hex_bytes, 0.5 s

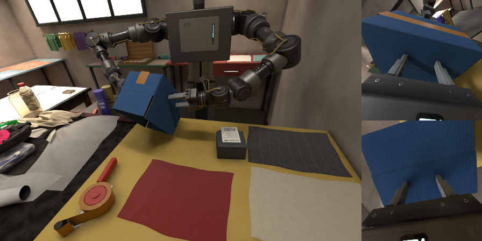R -241 343 800, 73 17 -67, 31 78 54, 70. L -56 342 691, -94 17 30, 31 79 53, 70. Base. Camera 1366, -4 54 84, 100 8 0

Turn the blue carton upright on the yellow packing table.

8587EA81A83A67E5845D982284A8088FD848A475E2800800800
